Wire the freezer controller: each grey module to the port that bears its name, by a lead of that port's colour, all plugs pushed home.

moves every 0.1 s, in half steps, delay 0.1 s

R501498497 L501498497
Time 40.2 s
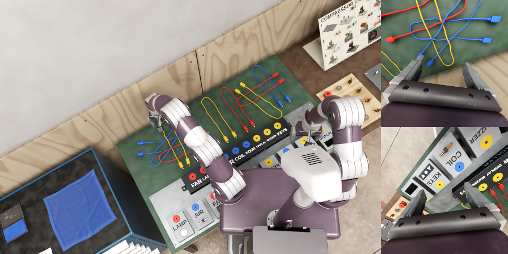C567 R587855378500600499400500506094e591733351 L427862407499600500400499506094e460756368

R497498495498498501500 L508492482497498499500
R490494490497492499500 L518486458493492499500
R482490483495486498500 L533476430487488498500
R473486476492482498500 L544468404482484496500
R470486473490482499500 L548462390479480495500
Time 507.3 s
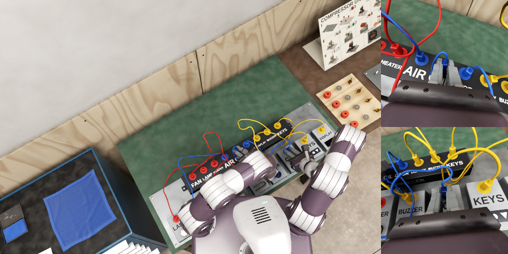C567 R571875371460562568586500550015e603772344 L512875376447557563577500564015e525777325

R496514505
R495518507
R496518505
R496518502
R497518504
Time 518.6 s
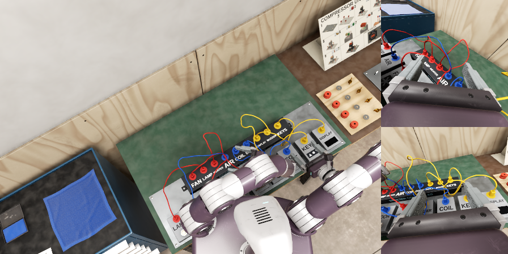C567 R580846363453536581587500550094e623758325 L507844355412536531533500594094e528764318

hold
Re486494491
hold
hold
hold
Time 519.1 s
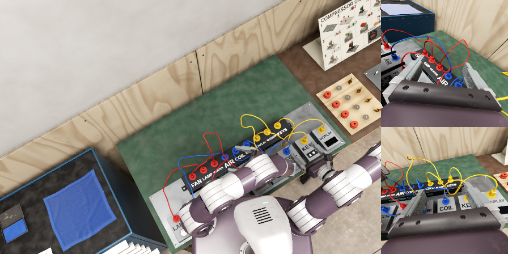C567 R580846363453536581587500550094e622759325 L507844354412536531533500594094e528765318

hold
Re491496496
hold
Re491496496
Re494496497
Re494496497
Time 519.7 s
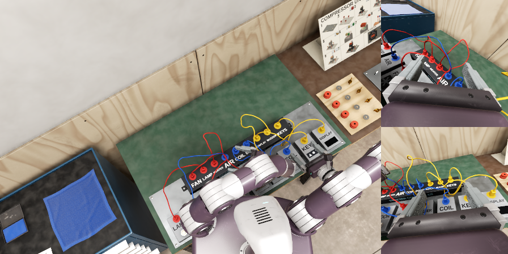C567 R580846363453536581587500550094e622758324 L507844354412536531533500594094e528765318

Re494496497
Re494496497
Re494496497
Re494496497
Re494496497
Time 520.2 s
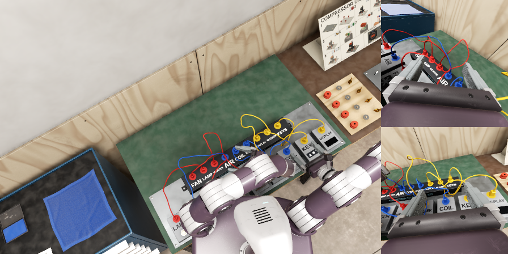C567 R580846363453536581587500550094e622758324 L507844355412536531533500594094e528765318

Re494496497
Re494496497
Re494496497
Re494496497
Re494496497
Re494496497
Re494496497
Re494496497
Re494496497
Re494496497
Re494496497
Re494496497
Re494496497
Re494496497
Re494496497
Re494496497
Re494496497
Re494496497
done
